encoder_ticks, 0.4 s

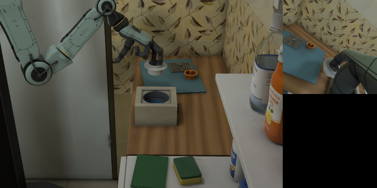R joints -49 7 126 -17 -97 21, 428 340 151, 2 2 -100, 94 35 2, 115, tips 14 -36 136, 27 97 150, 4 124 150, -14 45 71. Torso joints 681. Camera 1079 -980 809, -39 79 -48, 90 44 -1
1486,2124,3480,1855,939,2290,115,14,-36,136,27,97,150,4,124,150,-14,45,71,681

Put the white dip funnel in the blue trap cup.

1641,2089,3523,1908,949,2214,115,14,-36,136,29,92,150,5,131,149,-14,45,71,681
